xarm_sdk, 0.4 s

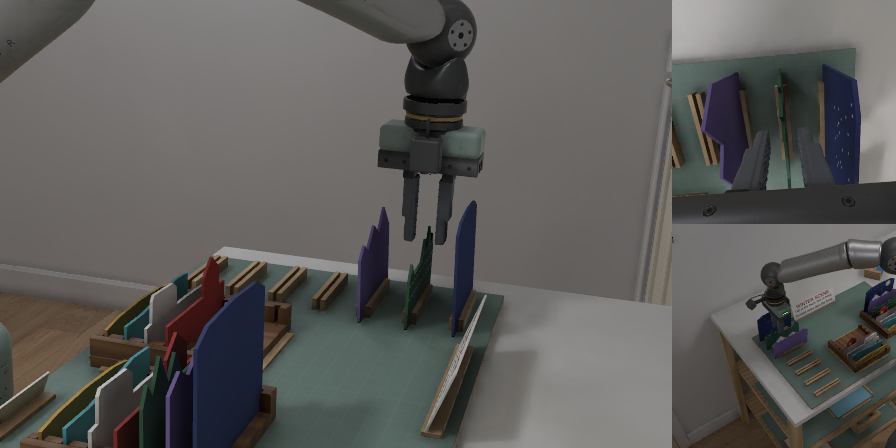R 520 416 98, 0 0 -100, 100 0 0, 24. Base. Camera 694 -639 413, -25 93 -28, 96 27 5
arm.set_servo_cartesian([519.9, 415.8, 97.8, 179.9, 0.0, 90.0])
arm.set_gripper_position(188)
base.move(0.0, 0.0, 0.0)

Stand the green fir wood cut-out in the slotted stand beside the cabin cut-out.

arm.set_servo_cartesian([519.4, 416.0, 71.2, 180.0, 0.0, 89.5])
arm.set_gripper_position(111)
base.move(0.0, 0.1, 0.0)
